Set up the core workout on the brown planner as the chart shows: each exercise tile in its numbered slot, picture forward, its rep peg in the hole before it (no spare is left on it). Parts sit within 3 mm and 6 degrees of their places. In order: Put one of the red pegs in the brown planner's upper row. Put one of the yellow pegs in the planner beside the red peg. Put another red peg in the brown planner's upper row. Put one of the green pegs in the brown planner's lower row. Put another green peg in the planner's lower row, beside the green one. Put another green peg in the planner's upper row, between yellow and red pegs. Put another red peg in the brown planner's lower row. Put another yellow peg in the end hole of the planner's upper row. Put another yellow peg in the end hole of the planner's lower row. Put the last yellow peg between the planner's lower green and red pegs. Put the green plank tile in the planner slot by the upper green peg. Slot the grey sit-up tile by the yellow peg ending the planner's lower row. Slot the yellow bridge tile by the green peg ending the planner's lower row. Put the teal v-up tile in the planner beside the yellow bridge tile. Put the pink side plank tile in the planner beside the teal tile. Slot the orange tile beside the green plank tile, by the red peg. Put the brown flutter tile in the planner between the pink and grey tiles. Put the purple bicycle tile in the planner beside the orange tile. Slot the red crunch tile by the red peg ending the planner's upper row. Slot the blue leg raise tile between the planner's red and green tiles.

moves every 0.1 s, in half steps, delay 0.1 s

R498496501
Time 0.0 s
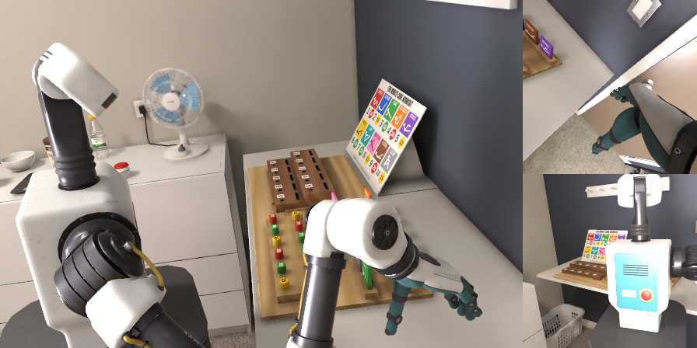C523 R549626390500600500595500532096t515488623i521606624m504606625r487607622l472604602e488643359

hold
Ri501500500r500489501l500498501
Ri502500500m501500500r500458494l502476507
Ri502500500m502500500r502437467l506446496
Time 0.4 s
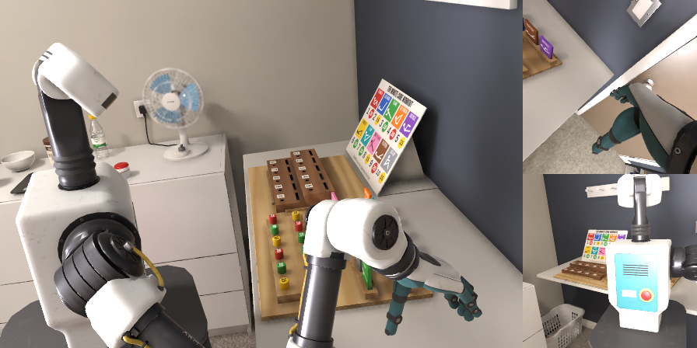C523 R549626390500600501595500532096t515488623i522605624m504606625r487600622l472602603e488643358

Rm502500500r503449447l507439468
Rr502476456l505461455
Rl501489465
Rr500500496l500501484
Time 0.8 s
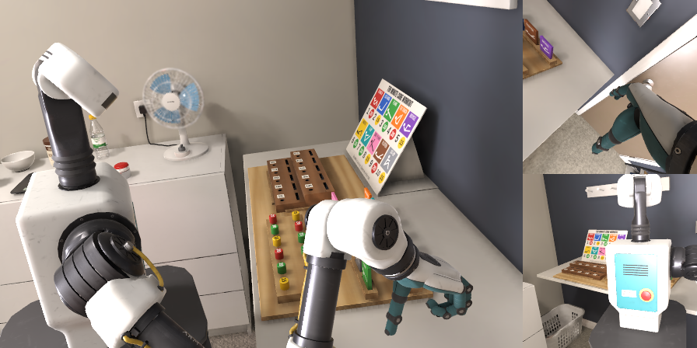C523 R549626390500600501595500532096t515488623i523606624m506606625r490540574l479538577e488643358

Rr500500498l500501494
R497492503r500501496l501500497
R497480503e497484497
R497466503r500500498e494470498
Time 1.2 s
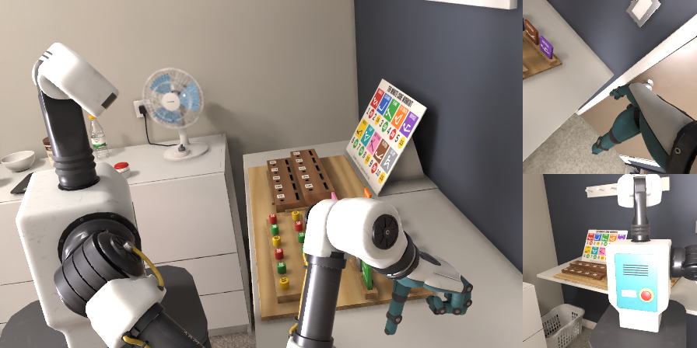C523 R549625390500600501595500532096t515488623i523606624m506606625r490540567l479539560e488643359

R498450501501500498500r500500499e492454498
R496444501e496450501
R498442501e499448504
R499448504e497452503
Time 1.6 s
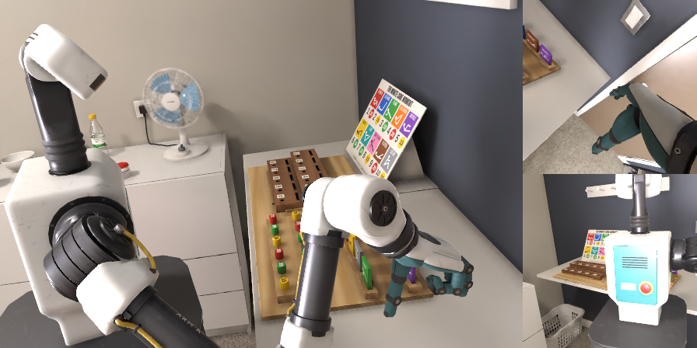C523 R549615390501600501595499532096t515488623i523606624m506606625r490540566l479539560e488635360

R499452504e495454503
R498452501e494454500
R498454501e494454498
R497456503e494456498
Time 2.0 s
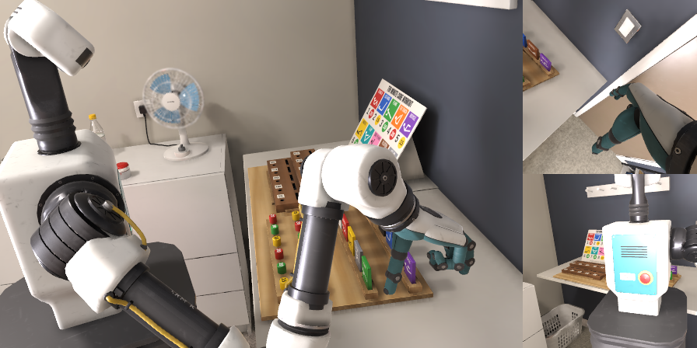C523 R549606390501600501595499532096t515488623i523606624m506606625r490540566l479539560e488625362

R497458503e494458498
R498458501e495458496
R499460502e495460496
R499460502e495458496
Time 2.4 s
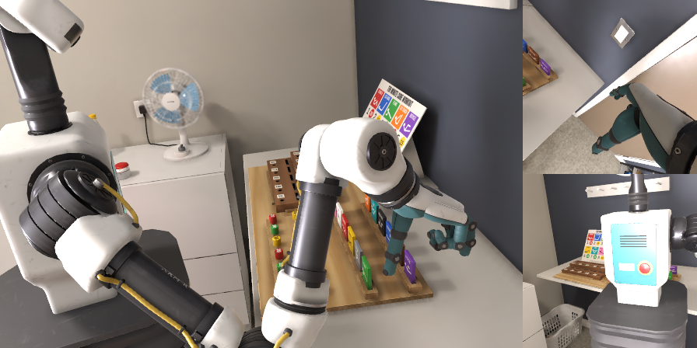C523 R549598390501600501595499532096t515488623i523606624m506606625r490540566l479539560e487617363

R497460503e493458494
R497466503e490462491
R498476501e491472489
Re491486487
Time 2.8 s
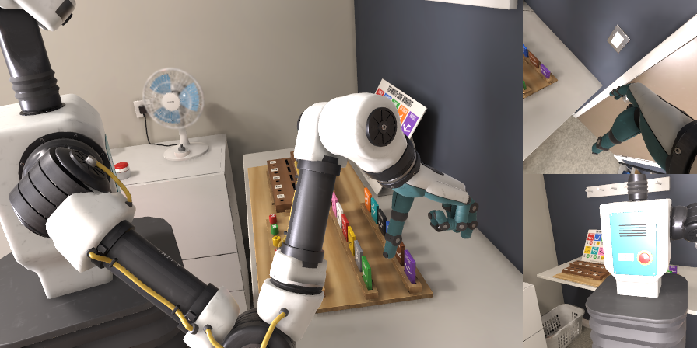C523 R549591390501600501595499532096t515488623i523606624m506606625r490540566l479539560e487609363

R498498501
hold
hold
hold
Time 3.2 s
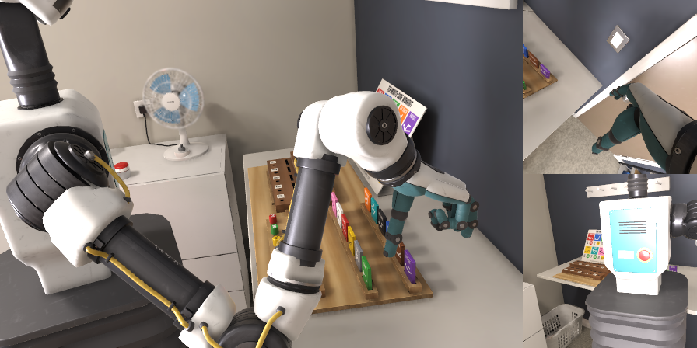C523 R549591390501600501595499532096t515488623i523606624m506606625r490540566l479539560e485608362

hold
B500503500
B500508500
B500515500
B500522500
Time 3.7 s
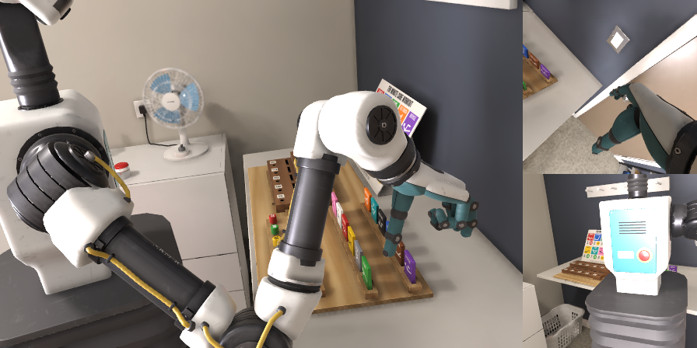C523 R549591390500600501595499532096t515488623i523606624m506606625r490540566l479539560e485608364

B500529500
B500535500
B499541500
B499547500
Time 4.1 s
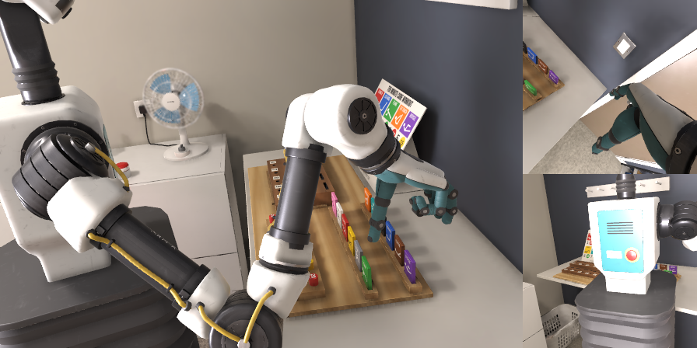C523 R545590402501600501595499532096t515488623i523606624m506606625r490540566l479539560e482608376

B500551500
B500556500
B499560500
B499565500
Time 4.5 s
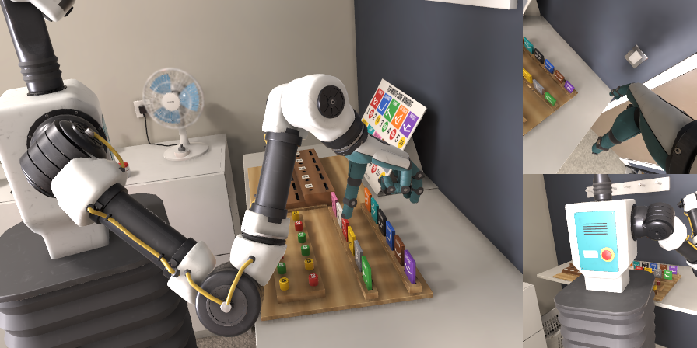C523 R538590421501600501595499532096t515488623i523606624m506606625r490540566l479539560e475608395

B500568500
B500571500
B499572501
B499574501
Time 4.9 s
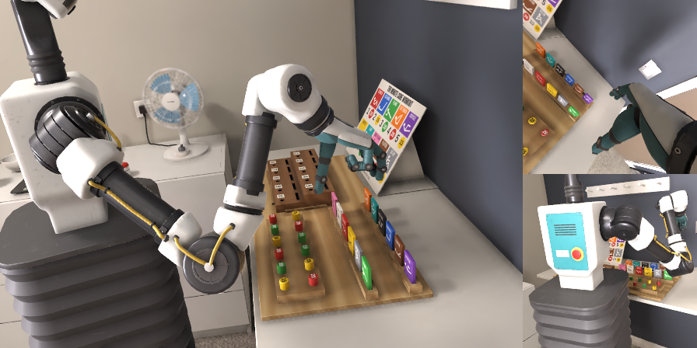C523 R531590444501600501595499532096t515488623i523606624m506606625r490540566l479539560e466608421

B499576500
B500575500
B500575500
B500573500
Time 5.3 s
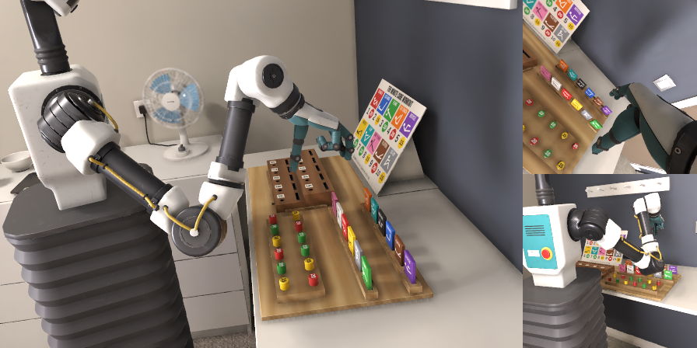C523 R520591477501600501595499532096t515488623i523606624m506606625r490540566l479539560e456608449

B499571500
B499569500
B499567500
B499562500
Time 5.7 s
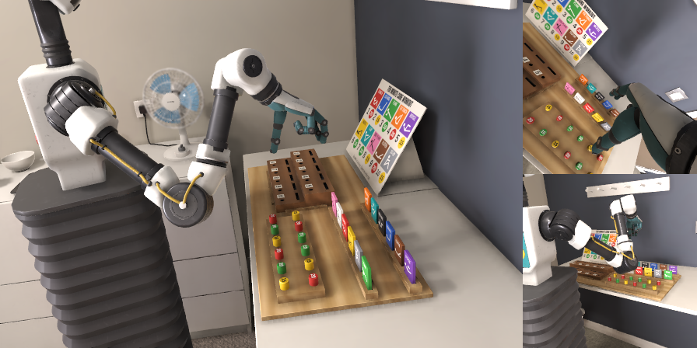C523 R510591505501600501595499532096t515488623i523606624m506606625r490540566l479539560e447608477

B500558500
B500553500
B500549500
B499544500
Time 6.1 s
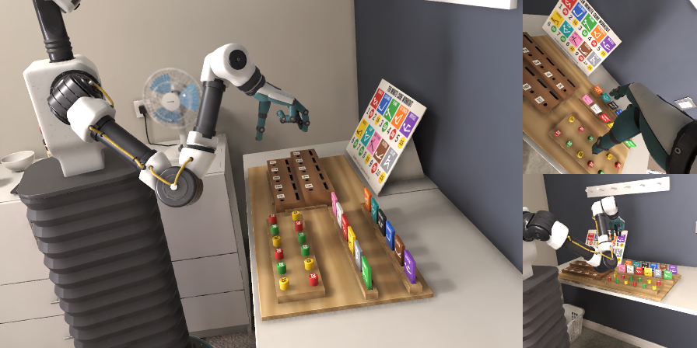C523 R502590528501600501595499532096t515488623i523606624m506606625r490540566l479539560e439608500

B500537500
B500531500
B500525500
B499518500
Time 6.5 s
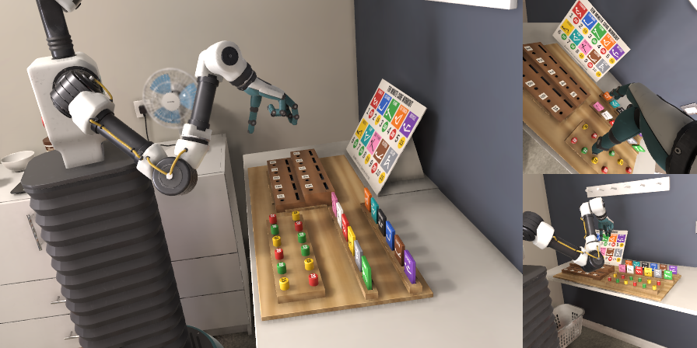C523 R497590544501600501595499532096t515488623i523606624m506606625r490540566l479539560e434608515

B500511500
hold
hold
hold
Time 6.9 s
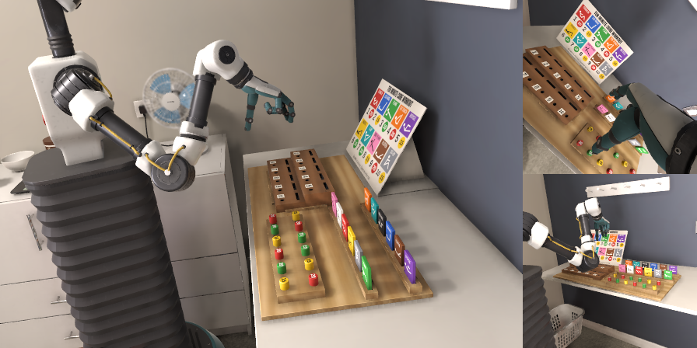C523 R495590549501600501595499532096t515488623i523606624m506606625r490540566l479539560e432608520

R498498501
R497506503498492499500
R499522502494482500500
R502542492491470504500
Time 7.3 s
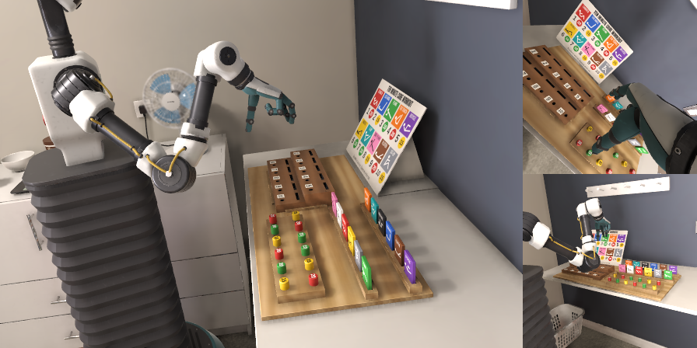C523 R496591548501600501594499533096t515488623i523606624m506606625r490540566l479539560e431608519

R502560484491460504500
R498572477493452504500
R491580473495448505500
R485580471499446504500
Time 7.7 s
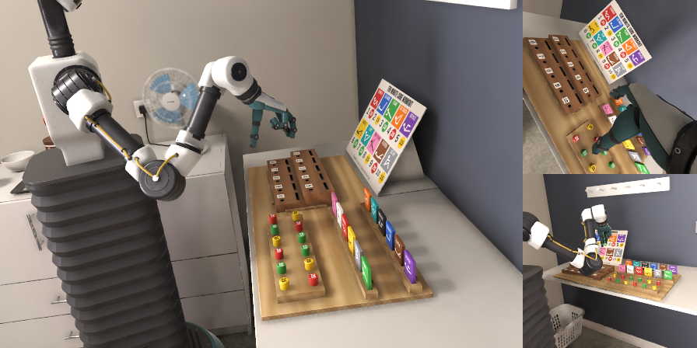C523 R496603545499600494582505557096t515488623i523606624m506606625r490540566l479539560e425608508

R481574472503450503500
R479564471508456502500
R479554471508464500500
R482542474509472498500
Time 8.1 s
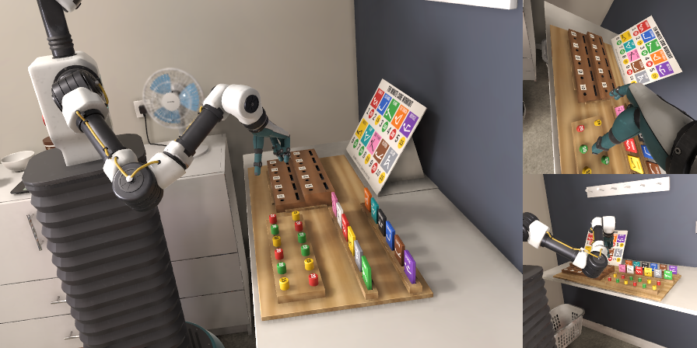C523 R493619538498600494558506581096t515488623i523606624m506606625r490540566l479539560e415602492

R487528480509482498500
R491516487507490498500
hold
R498500501501498498500
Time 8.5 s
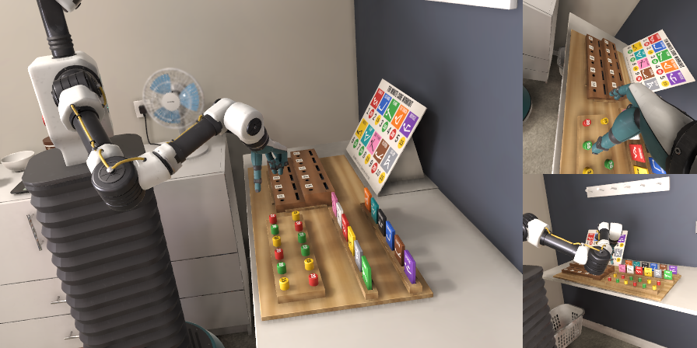C523 R490626534500600500545501589096t515488623i523606624m506606625r490540566l479539560e409594483

hold
hold
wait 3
R499494504
R498494506
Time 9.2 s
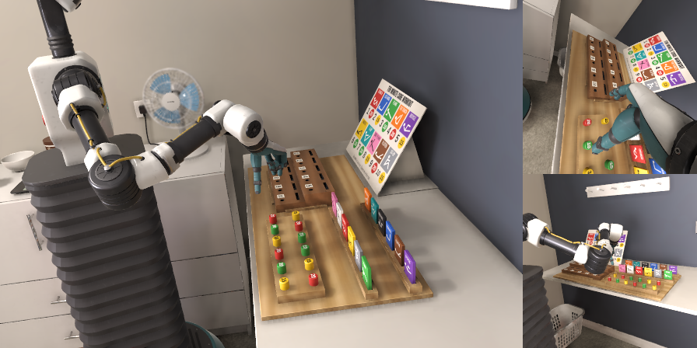C523 R490626534500600500545500590096t515488623i523606624m506606625r490540566l479539560e409593482

hold
R497496503
hold
hold
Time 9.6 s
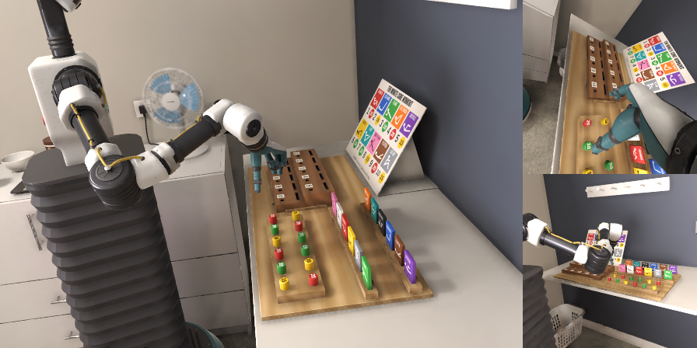C523 R490626534500600500545500590096t515488623i523606624m506606625r490540566l479539560e409593482

R499488502t500503501i500496501m500496500
R499480502t500512501i500485501m500488500
R499484502m500488500
R499502502t500513500i501489500m500488500
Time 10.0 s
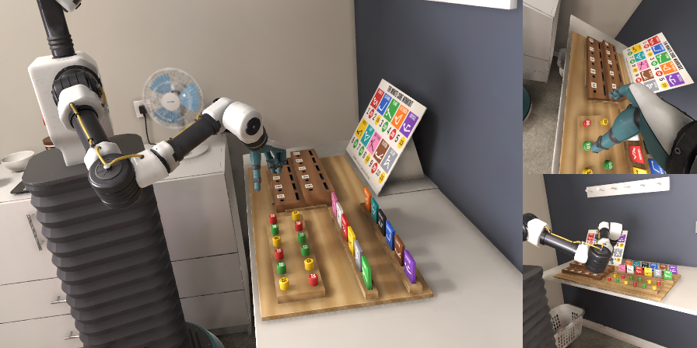C523 R490624534500600500545500590094t515492624i523599626m506601625r490540566l479539560e409592481

R499532504t500511500i501489500m500488500
R499556502t500513500i500488500m500488500
R499570502t500514500i500489500m500488500
R499570502500500500500t500511500i500488500m500488500
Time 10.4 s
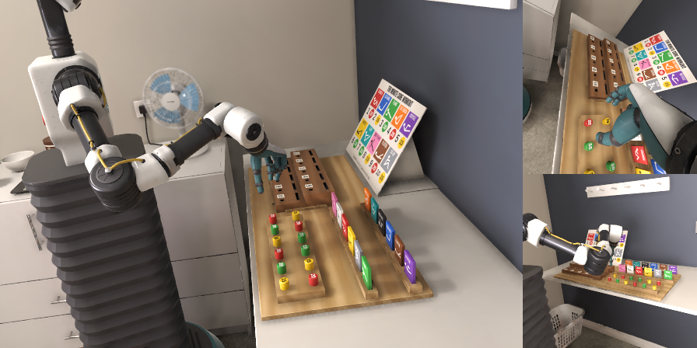C523 R490630534500600500545500590061t515508624i524583626m506585625r490540566l479539560e408596483

R497562503t500510500i500493500m500488500
R497548503t500508500i500494500m500495500
R499534502t500502500i500497500m500495500
R499524502t500503500
